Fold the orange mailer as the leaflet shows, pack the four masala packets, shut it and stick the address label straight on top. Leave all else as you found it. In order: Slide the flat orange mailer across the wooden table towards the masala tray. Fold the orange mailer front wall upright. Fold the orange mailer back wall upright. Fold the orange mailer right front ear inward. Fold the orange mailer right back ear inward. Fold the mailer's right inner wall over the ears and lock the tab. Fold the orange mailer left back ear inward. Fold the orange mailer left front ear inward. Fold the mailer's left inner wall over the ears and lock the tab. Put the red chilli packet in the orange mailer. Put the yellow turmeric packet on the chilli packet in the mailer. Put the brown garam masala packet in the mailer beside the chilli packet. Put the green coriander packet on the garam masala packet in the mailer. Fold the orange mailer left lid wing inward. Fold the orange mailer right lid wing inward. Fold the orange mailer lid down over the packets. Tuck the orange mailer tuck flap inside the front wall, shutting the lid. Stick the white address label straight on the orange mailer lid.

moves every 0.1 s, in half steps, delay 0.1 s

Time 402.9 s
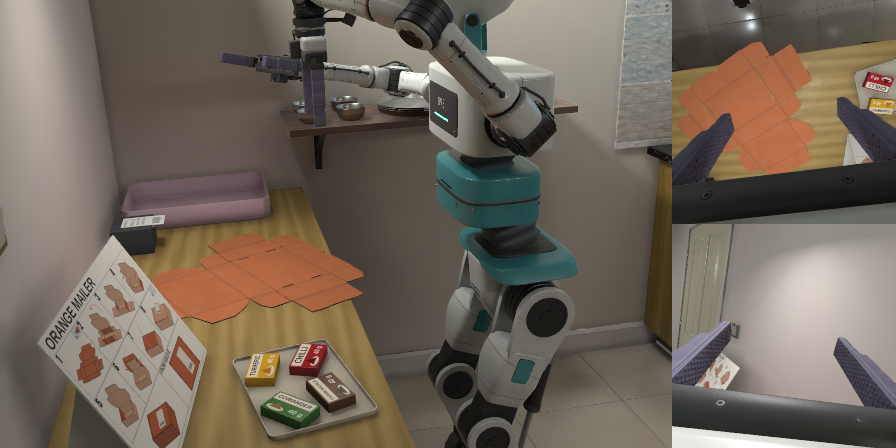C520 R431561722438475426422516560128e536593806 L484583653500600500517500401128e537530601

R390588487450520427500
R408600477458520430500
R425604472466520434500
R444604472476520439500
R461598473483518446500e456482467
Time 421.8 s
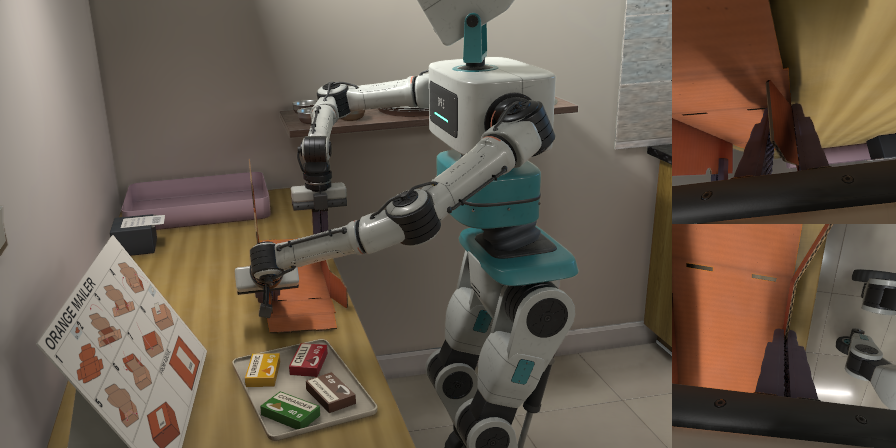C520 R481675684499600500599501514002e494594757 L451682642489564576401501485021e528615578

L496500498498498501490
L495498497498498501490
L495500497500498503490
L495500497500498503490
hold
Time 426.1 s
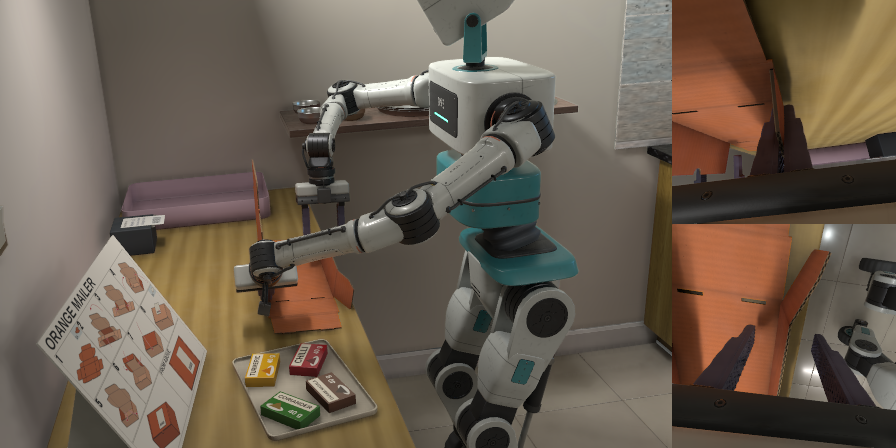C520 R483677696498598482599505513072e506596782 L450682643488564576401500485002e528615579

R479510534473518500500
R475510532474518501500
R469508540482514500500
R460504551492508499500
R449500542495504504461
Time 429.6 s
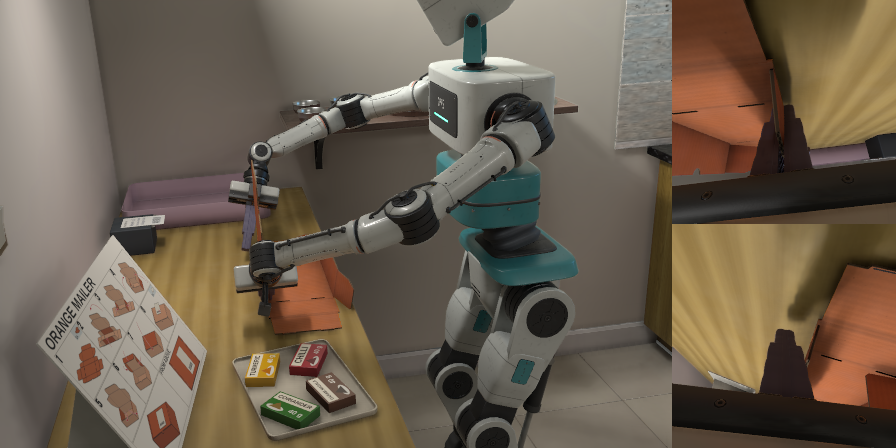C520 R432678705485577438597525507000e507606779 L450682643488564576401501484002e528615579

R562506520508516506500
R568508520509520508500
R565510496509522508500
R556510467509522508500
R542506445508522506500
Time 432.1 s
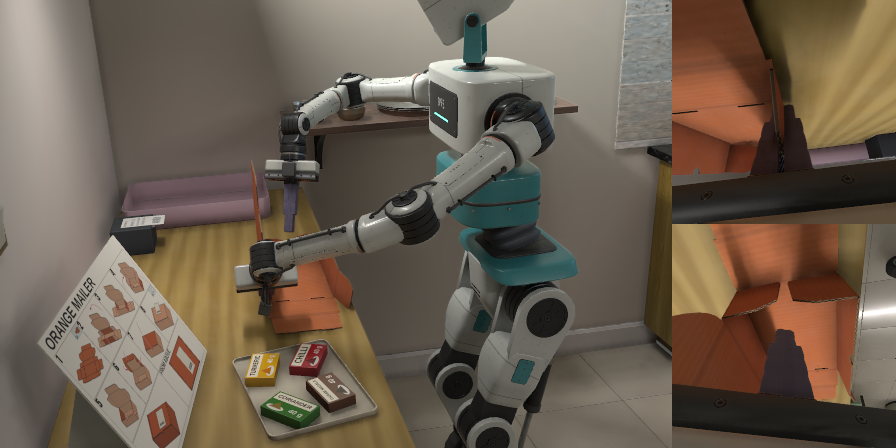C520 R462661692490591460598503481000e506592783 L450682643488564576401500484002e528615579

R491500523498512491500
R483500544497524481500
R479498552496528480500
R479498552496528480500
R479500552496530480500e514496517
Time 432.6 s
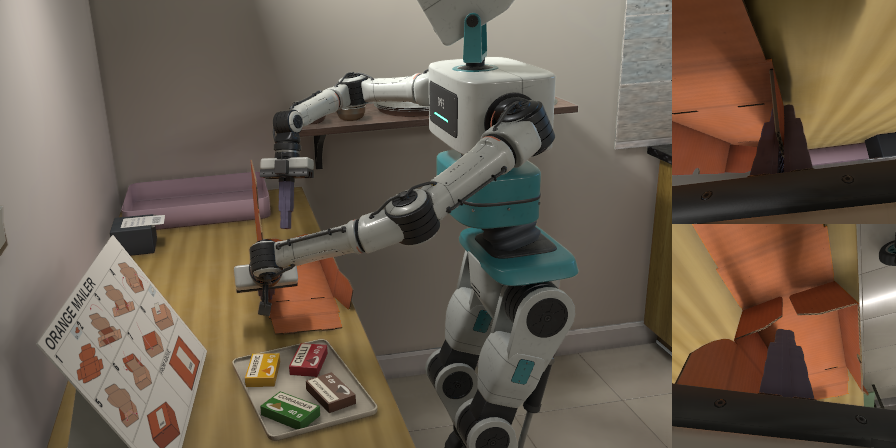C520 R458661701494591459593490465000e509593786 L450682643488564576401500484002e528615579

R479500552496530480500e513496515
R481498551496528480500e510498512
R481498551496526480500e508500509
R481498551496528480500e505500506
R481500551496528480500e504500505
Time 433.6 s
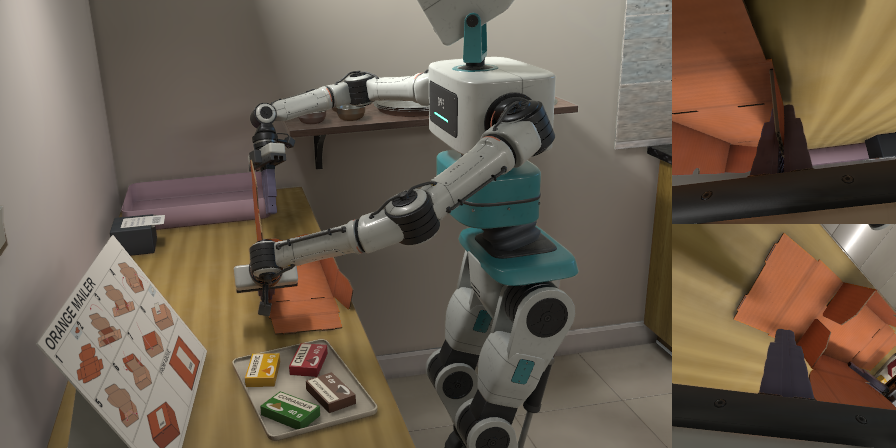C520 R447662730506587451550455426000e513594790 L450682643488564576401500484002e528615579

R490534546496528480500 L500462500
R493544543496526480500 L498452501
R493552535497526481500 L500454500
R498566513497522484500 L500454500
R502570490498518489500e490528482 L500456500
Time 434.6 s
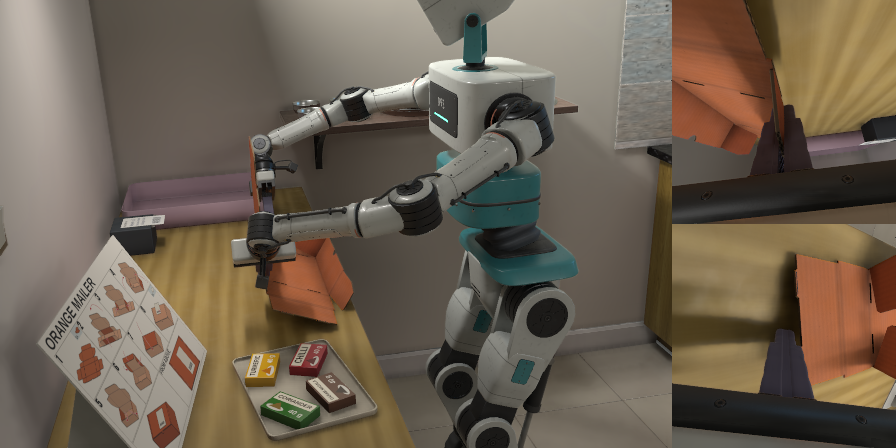C520 R446682734509582444513443419000e510602785 L450668643488565575401500484002e529609574

R506454461500500500510 L498550501
R511440451 L502550506
R515438453500500500536 L502544509
R522442455 L502528506
R532450451499500498540
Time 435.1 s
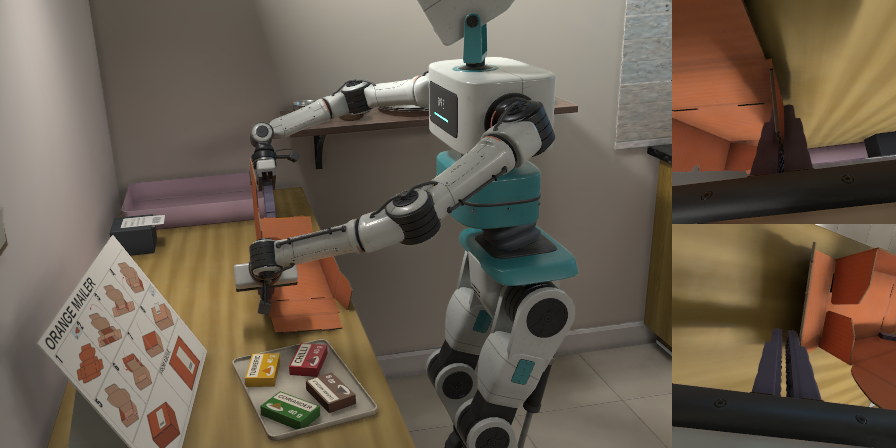C520 R448670725508583444513444418017e511597788 L450682642488564576401500484002e528615579

R539462447499500498530 L498502501
R539474445
R533484440503500500500
R526492438510498502500e484484485
R518500445521498503500e471478470
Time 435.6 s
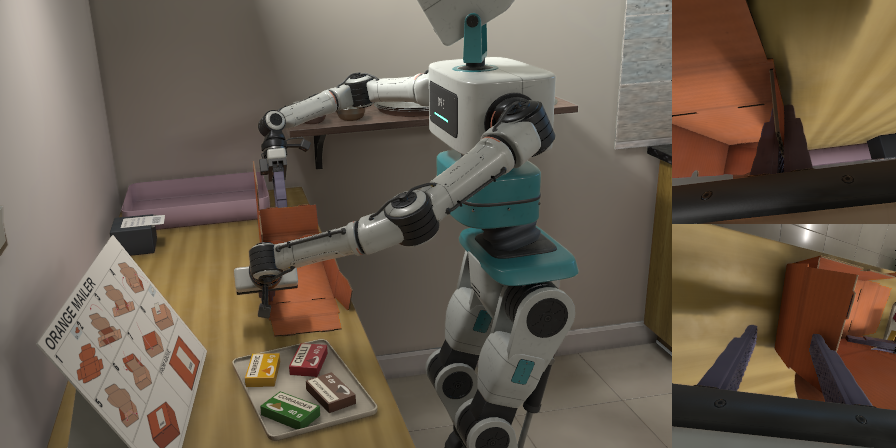C520 R457661710508583445512444418066e513594790 L450683643489564576401501485002e528616580

R510506457530500503500e460472458
R505512466534500505500e458474449 Le502500493
R503514473536498505500
R503516479536498505500
R504522483534500505500
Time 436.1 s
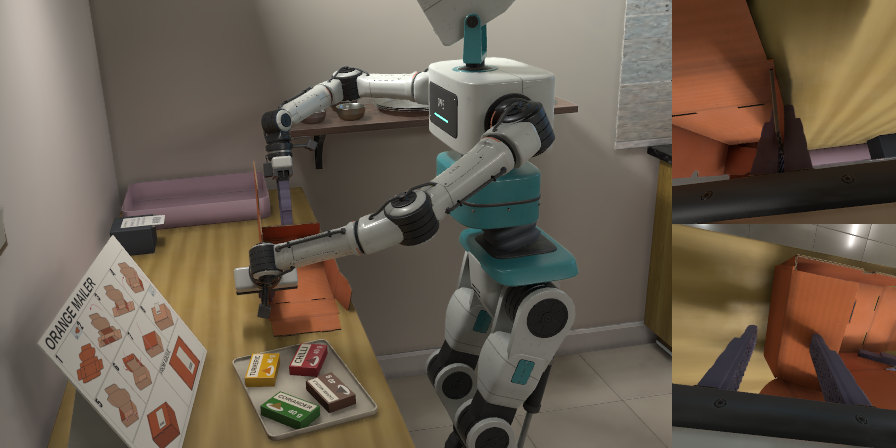C520 R460663698504596473515473405066e500586774 L450683643489564576401500485002e528616579

R502526487532500507500
R498530491529500512500
R488530492518500521500
R481530493505500530500
R476530497500500534500
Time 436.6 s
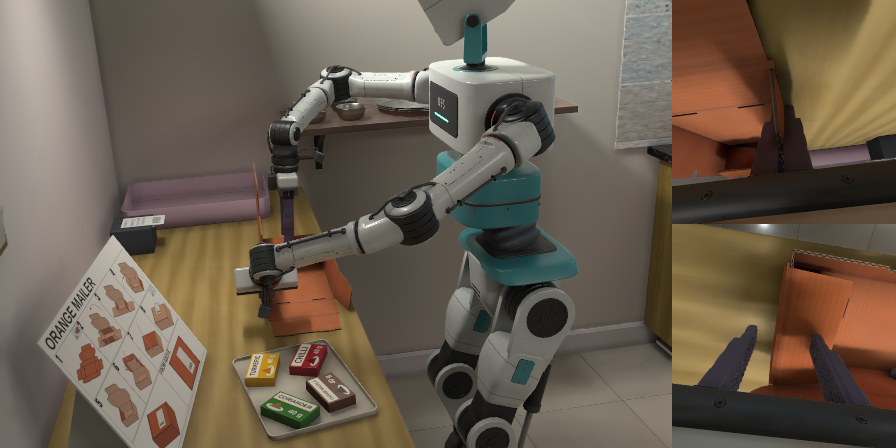C520 R459669695490599497515499401066e496584764 L450683643489564576401501485002e528616579

R475530498500500537500e501506504
R474528501499500538500e502510509
R473528505497500537484e504516510
R471528509497500537500
R471528512500502537500
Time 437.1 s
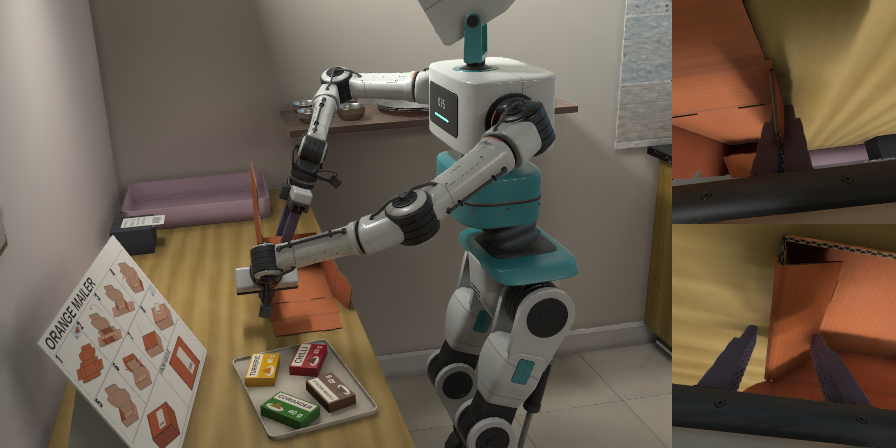C520 R454674694460591494516501401066e496586766 L450683643488564576401500484002e528616579

R473530515502502536500
R469532522505502536500
R466536522507504536500
R466536522508504533490
R474534522506506522460e500534484
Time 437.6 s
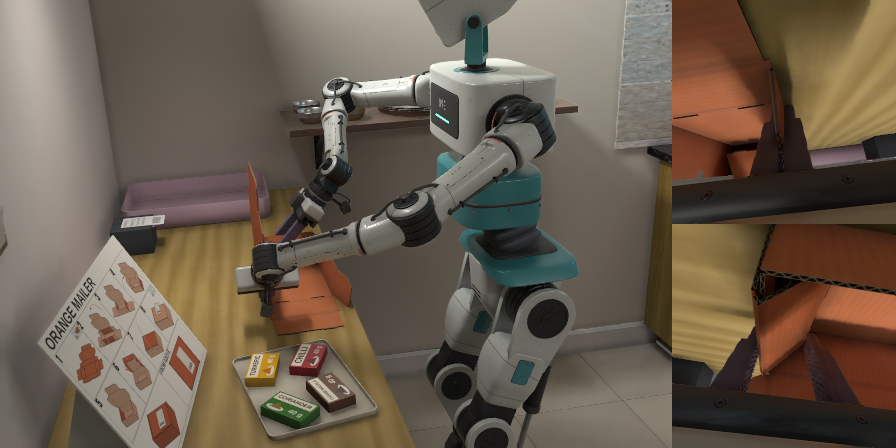C520 R448676693431572489518502402052e497594767 L450683644486564575402500482002e528616579

R481534521504508507490
R486536517502508499490
R488538516500510497490
R488538516496510495490
R489536518493508495490
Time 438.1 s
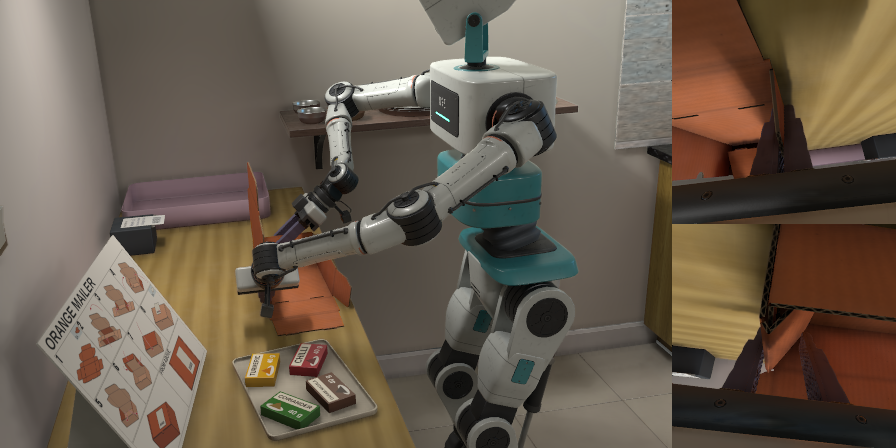C520 R446676693425564483518496402039e500598771 L449683643486564575402499482002e528616579

R489534518506506498490
R491534514519504497490
R491532514519504497490
R491532514513506497490
R492532512509506495490
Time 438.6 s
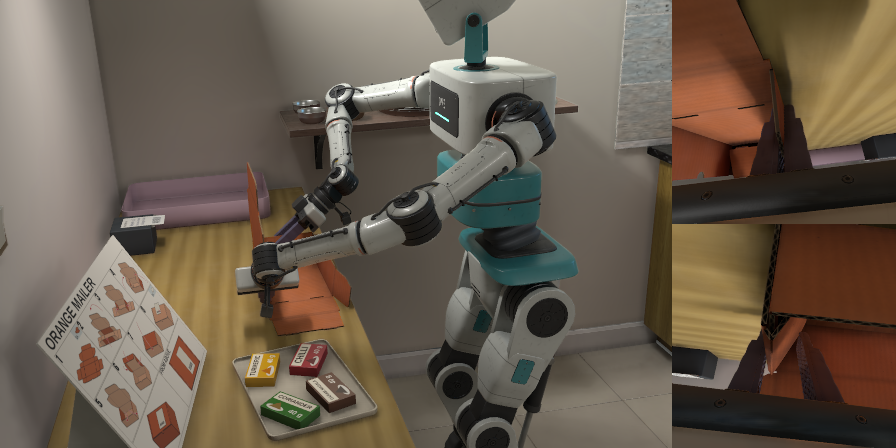C520 R446677694424564485518498402032e499598770 L449683643486564575402499482002e528616579

R492530512507506496490
R492530512509508498490
R494528511509508498490
hold
hold
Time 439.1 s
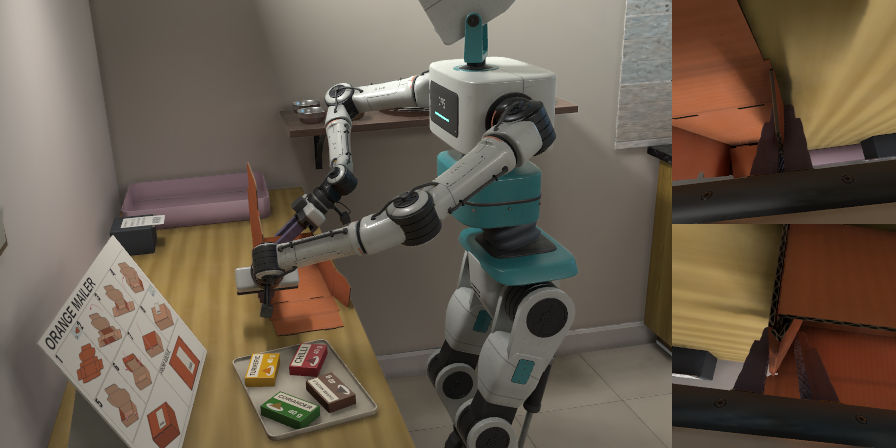C520 R446677694425565485519499402025e499598770 L449683643486564575402499482002e528616579

R494526508507508499490
R494526508506508500490
R494524508506508500490
R494524508506508500490
R494522505506508500491e490508477
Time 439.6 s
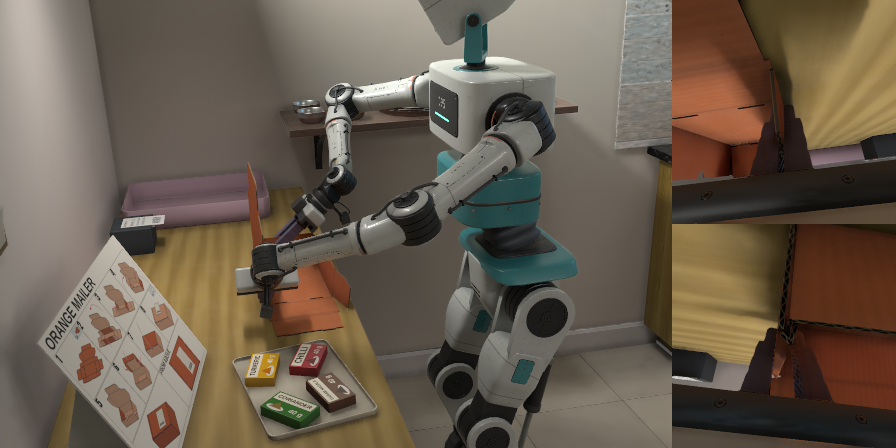C520 R446678695426565485518498402018e499598770 L449683642486564575402499482002e529616578

R494522505507508502491
hold
hold
hold
hold
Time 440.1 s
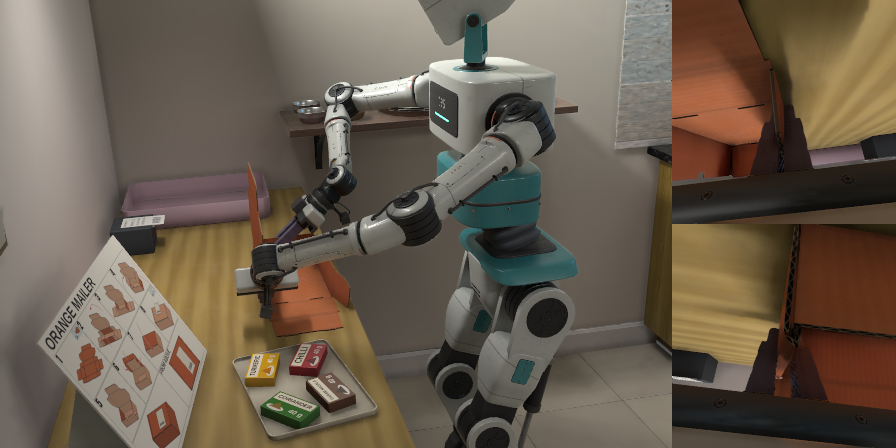C520 R446678695426566485518499402013e499597770 L449683642486564575402499482002e529616578

R494518502500506500496
R496518501494506500500
R494518502490506498500
R494518502490506498500
R494518502503504500500
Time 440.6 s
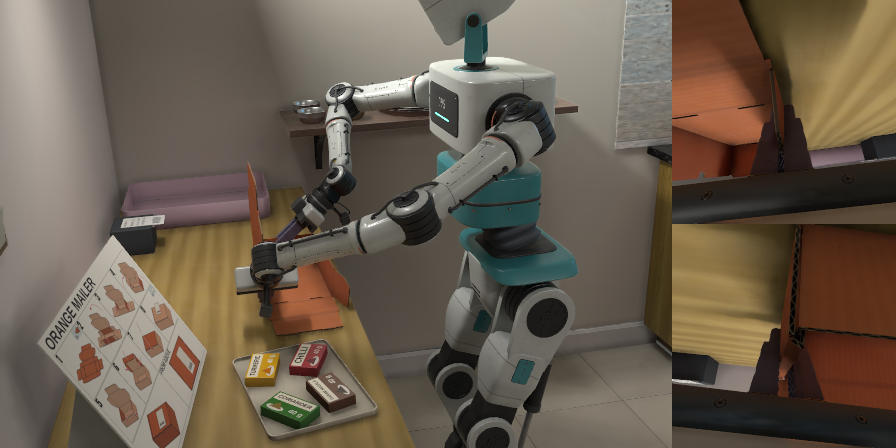C520 R446678695426565484517495402010e500598771 L449682642486565575402499482002e528615578

R496518501514504501500
R496518501511504501500
R494518502
hold
hold
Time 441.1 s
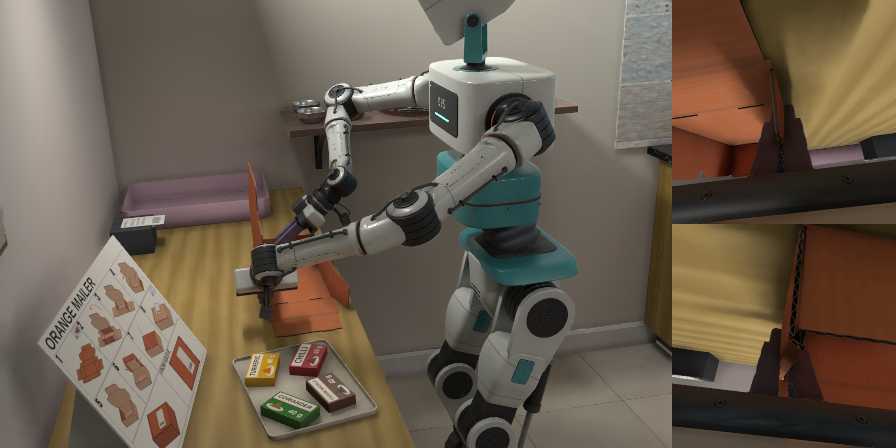C520 R446678695425565486518500402009e499598769 L449683642486564575402499482002e529616578

R493524504501506513500
R493530504497506527500e502552477
R495538504498508525500
R497546505500508516500
R498552504
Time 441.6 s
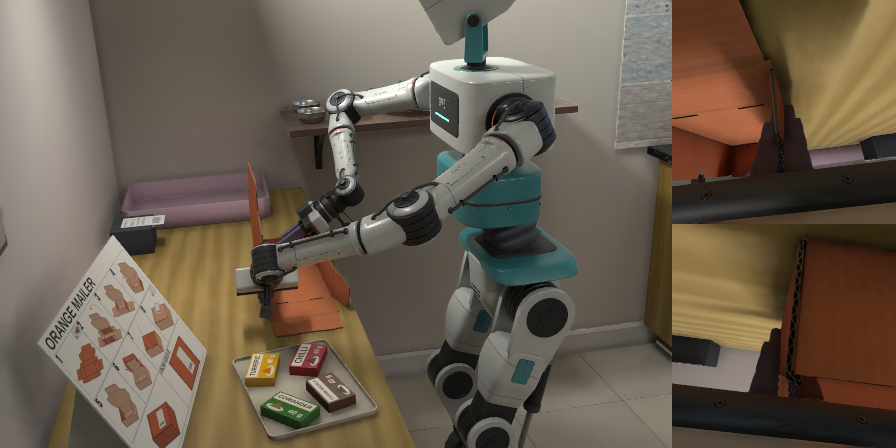C520 R445678695416552484519499402009e500604769 L449683642486564575402499482002e529616578

R500560506
hold
R500556506
R500542506505508496500
R500526506505508490500
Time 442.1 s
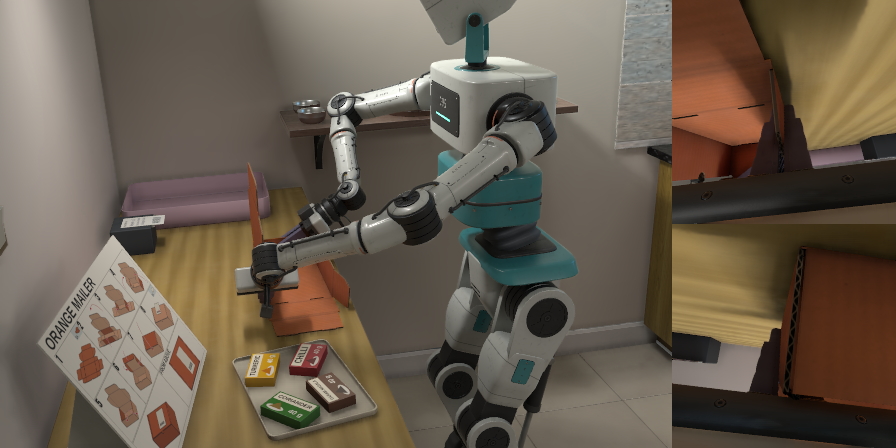C520 R445679695416552484519499402009e500604769 L449683642486564575402499482002e529616578

R500520506
R498518504
hold
hold
R498518504503508497515
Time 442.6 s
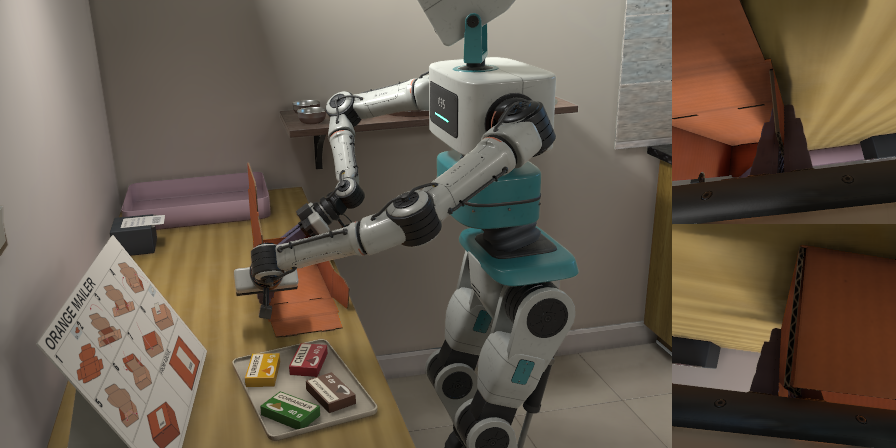C520 R445680695418555484518499402009e500603769 L449683642486564575402499482002e529616578

hold
hold
hold
hold
hold
R495510504504506502500
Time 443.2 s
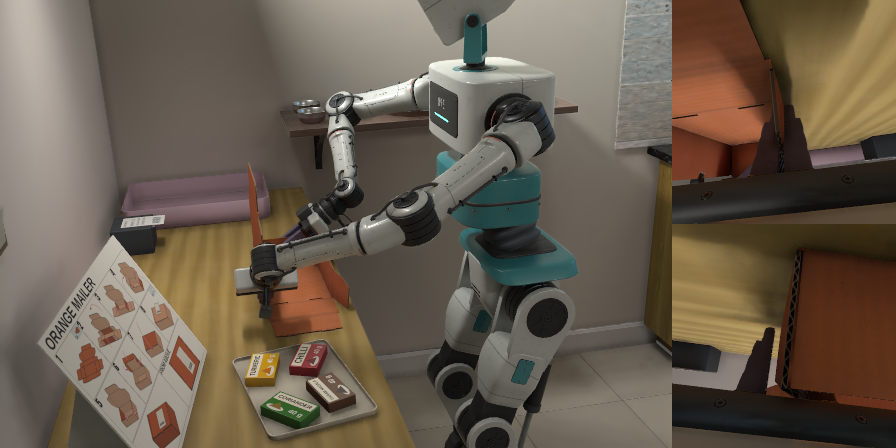C520 R445681695419557486517499401024e500603769 L449683642486564575402499482002e529616578

R494504505512504492500e487484479
R494500505520504483484
R494498505514506488500
R498498501502504496500
R500498503493502498500
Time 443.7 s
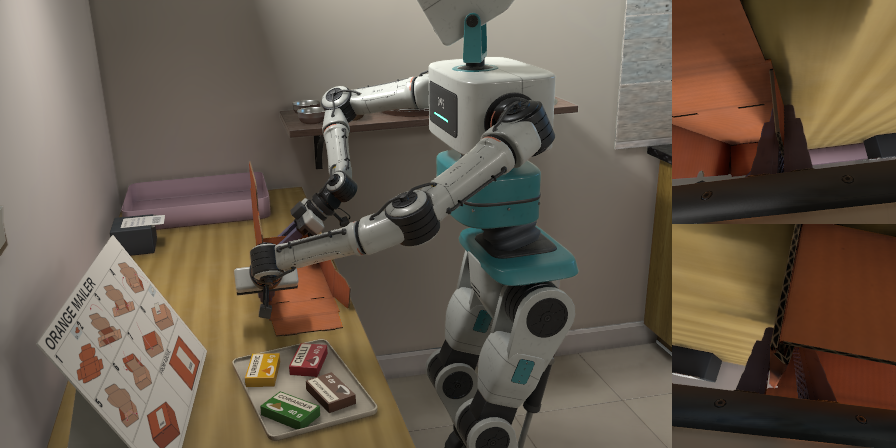C520 R445680695425565492515506401024e497599765 L450683643488564576401500484002e528616579

R498500504487500498500
R497500503486502499500
R497500497486504499500
R499498496499502498497
R500498497511500501505
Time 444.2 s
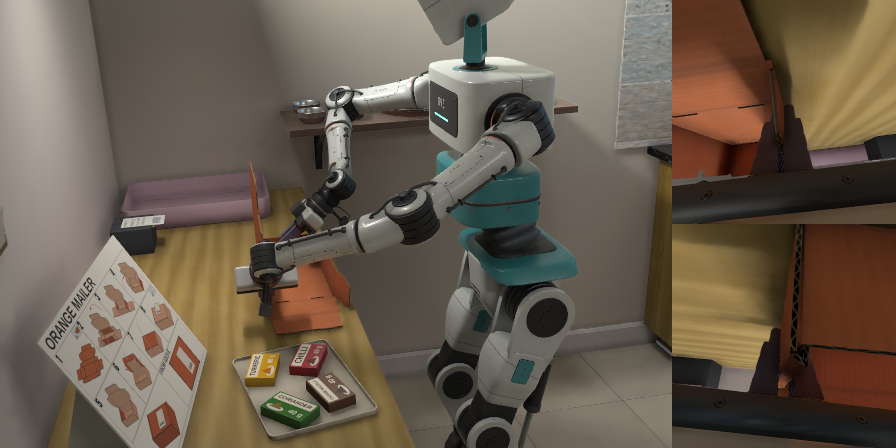C520 R445681695426566487516498401009e499600769 L450682643488564575401500484002e528615579

hold
hold
R498500501503502500500
hold
hold
hold
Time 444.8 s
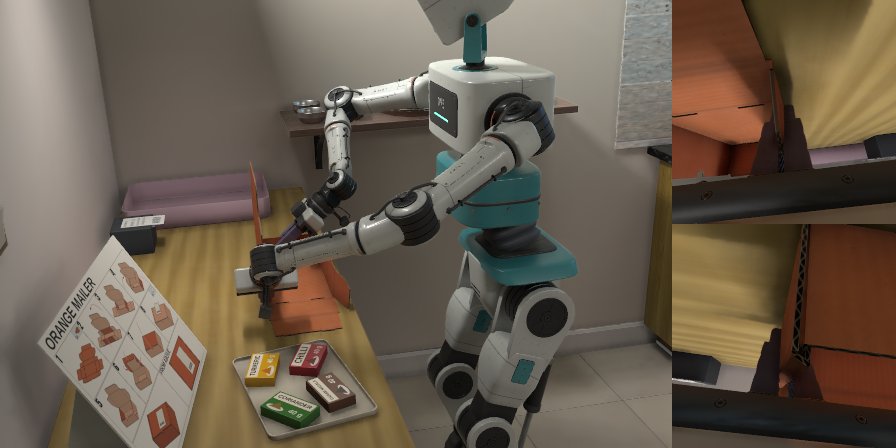C520 R445680695425565488516500401009e499599769 L450683642488564576401500484002e528616579

R497506500501502513509e498516489
R497512500497502524500
R498518501495504525500
R501524502497504518500
R503532503499502514500 L500500506
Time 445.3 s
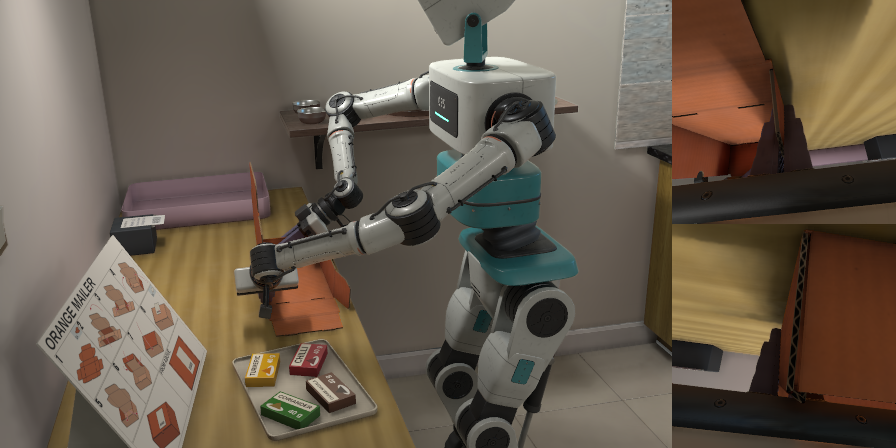C520 R444680695418556486516499401009e500604768 L450683642488564576401500484002e528616579

R504538502
R504546502
R505552503
R504552505e500540473
R504546505502502511500e502538477
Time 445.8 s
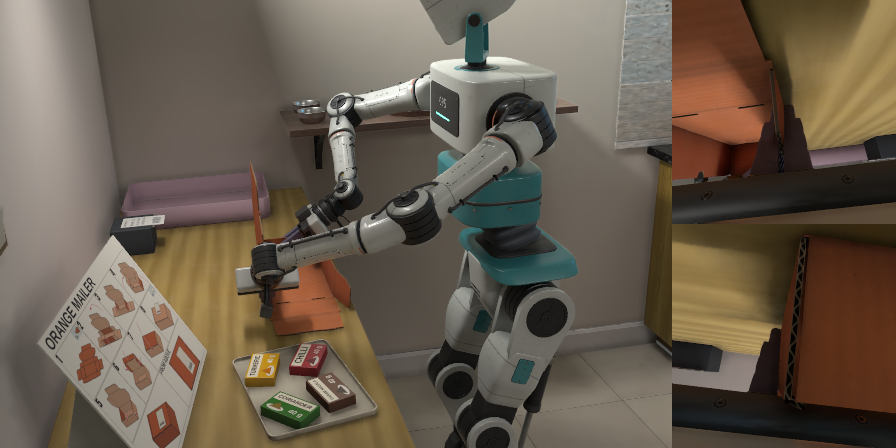C520 R444681695418556486516499401010e500603768 L450683642487564575401500483002e528616579

R503528503502502509500e502526490
R503510503503502503500e499510493
R503504503
R501504502501502504500
R500504500
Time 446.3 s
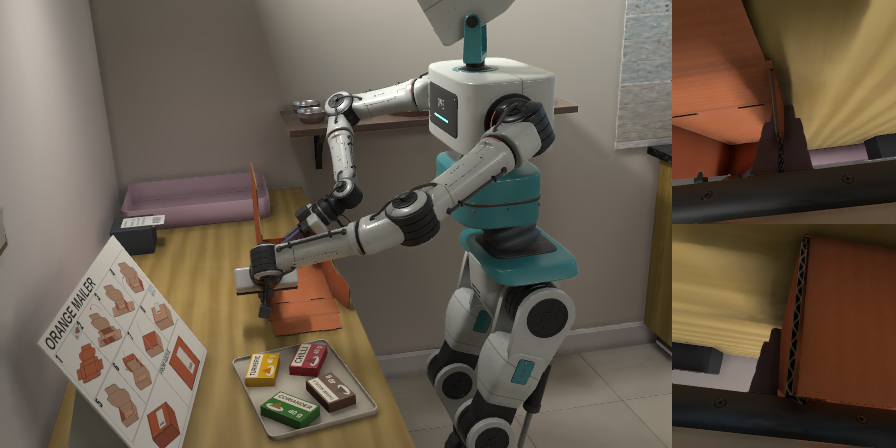C520 R445681695419557487516500401009e499603768 L450683642488564576401500484002e528616579

hold
R500506500
R498514501499502508500
R498524501499502511500
R500534503499502514500
R500542506
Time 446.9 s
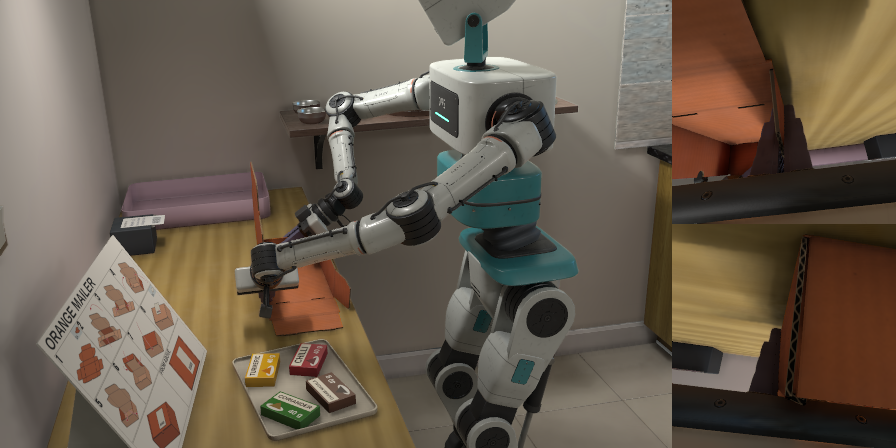C520 R445681695419557486516500401010e500603768 L450683642488564576401500484002e528616579

R501542504500502516500
hold
hold
hold
hold
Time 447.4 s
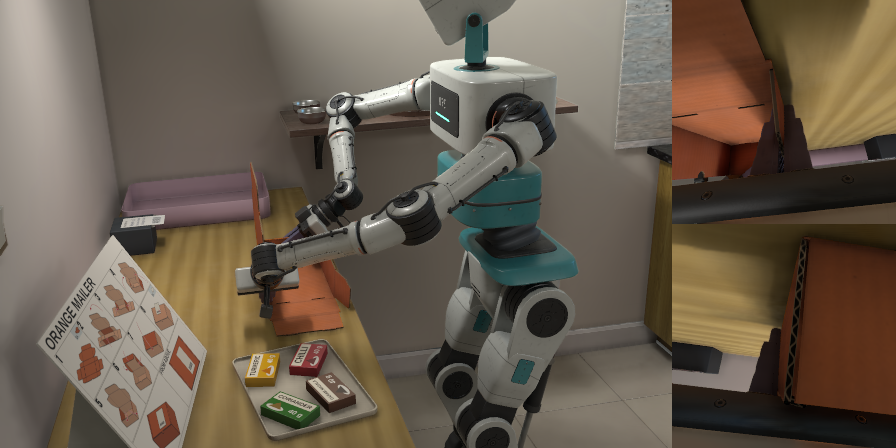C520 R445681695419557486516500401010e500604768 L450683642487564576401500484002e528616579

R500520506501502507500
R500504506501502502500e498498494
R501498504501502502500e496492495
Re499502496
hold
L501502502500500500500
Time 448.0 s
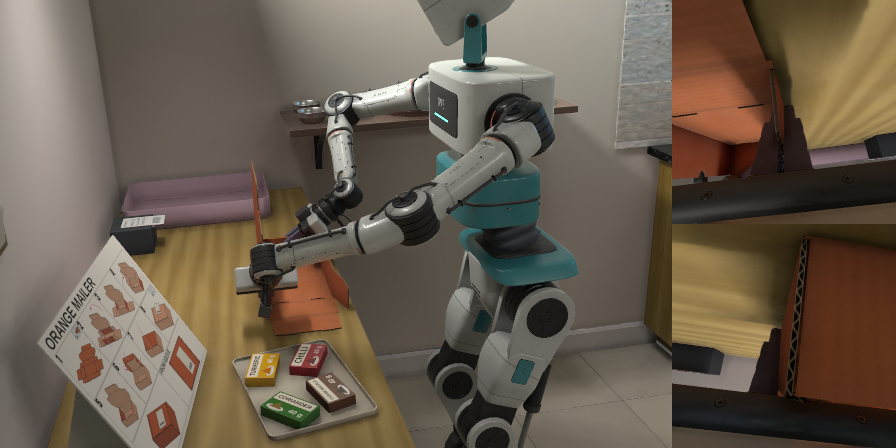C520 R445681696419558487515500401010e499603768 L450682643488564576401500484002e528616579

R497500500
hold
R498500501500502500511
hold
hold
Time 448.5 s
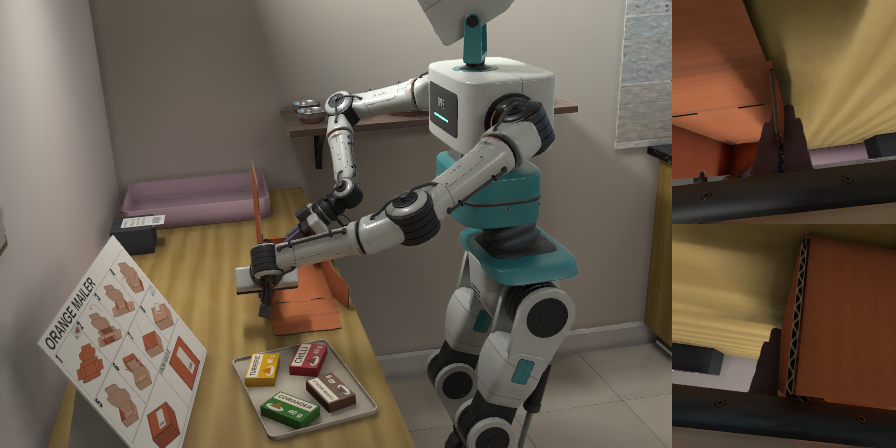C520 R445681695420558487516500401012e499603768 L450682643488564576401500484002e528616579

hold
R498502501501500502500
R498502501
hold
hold
R498502501498500501488
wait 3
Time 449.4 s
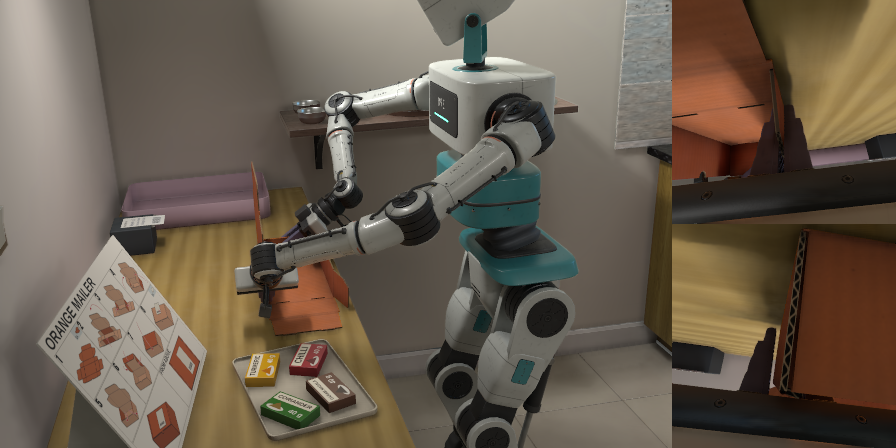C520 R445681695419558488515500401020e499603768 L450683643488564576401500484002e528616579

hold
hold
L500500503500500500538
R500502500501502502497
hold
R500502500500500503500
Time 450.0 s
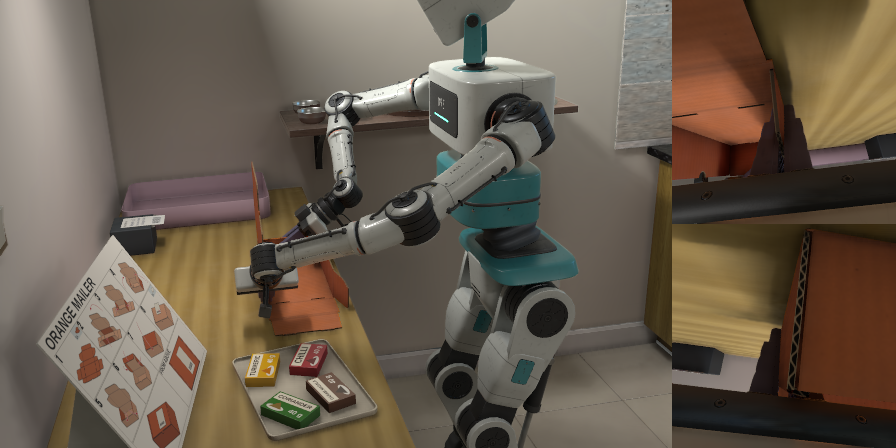C520 R445681696420558488515500401009e499603768 L450683643488564576401500484002e528616579

hold
hold
hold
hold
R498502501 L503496485493498504500
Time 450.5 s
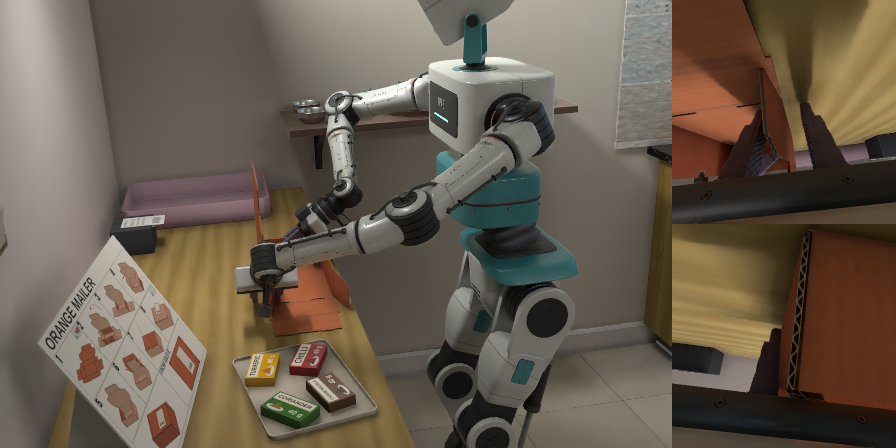C520 R445681695420558487516500401009e499603768 L450683643488564576401500484040e528616579

L508490461479494510500
L519486446474492512500
L529486445475490511500
L543492455475486508500
L563496472478484506500e548446440
